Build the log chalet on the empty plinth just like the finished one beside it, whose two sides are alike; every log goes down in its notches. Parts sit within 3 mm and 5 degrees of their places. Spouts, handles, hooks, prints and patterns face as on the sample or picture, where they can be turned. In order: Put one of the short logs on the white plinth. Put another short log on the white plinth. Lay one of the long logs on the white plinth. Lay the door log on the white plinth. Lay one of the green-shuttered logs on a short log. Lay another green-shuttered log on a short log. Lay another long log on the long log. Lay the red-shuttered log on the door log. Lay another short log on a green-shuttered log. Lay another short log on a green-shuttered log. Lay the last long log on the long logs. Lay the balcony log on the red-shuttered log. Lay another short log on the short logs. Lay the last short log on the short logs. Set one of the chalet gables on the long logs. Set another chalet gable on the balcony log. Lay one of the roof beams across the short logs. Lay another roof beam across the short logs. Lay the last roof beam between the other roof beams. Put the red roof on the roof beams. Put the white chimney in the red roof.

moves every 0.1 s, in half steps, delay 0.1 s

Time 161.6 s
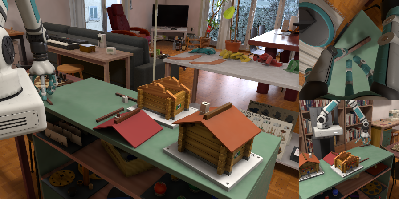C523 R381613520500600500580500560023t500481647i611464630m511516646r489516646l387464629e391473453

R500524498
R501520496
R500514498t500502500m500499500r501499500
R500510498t500505500m498496500r503496500
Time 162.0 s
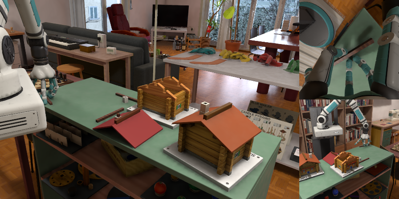C523 R381617520500600500580500560023t500481647i611464630m511516646r489516646l387464629e391476456

R500508498
Rt500505500m497496500r503496500
Rt500505500m497496500r503496500
Rm497496500
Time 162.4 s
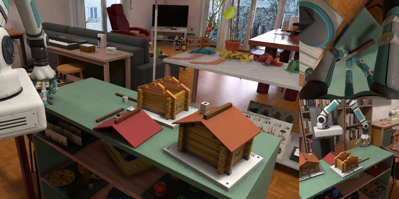C523 R381618520500600500580500560014t500486647i611464630m509512647r491512647l387464629e391476457

Rt500508495i500501500m495494496r505494496l502500502
R500502498t500516488i497501503m492488490r509488490l506502505
R500490498t500516489i494502505
R505472497t500515491i493502505m494489493r506489493l506502505
